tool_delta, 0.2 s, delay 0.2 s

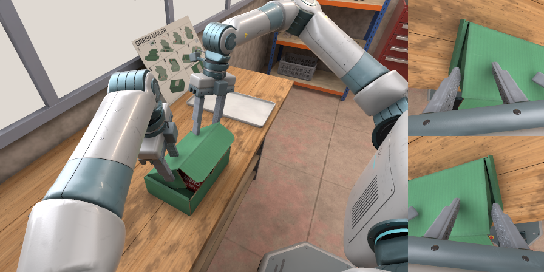R 4 464 557, -14 97 -21, 80 24 55, 61. L -87 462 409, 13 97 22, 9 -23 97, 60. Base. Camera 606, 0 66 75, 100 0 0

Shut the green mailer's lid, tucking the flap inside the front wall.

R503497502487501480499 L478506452513519531499 B500500500
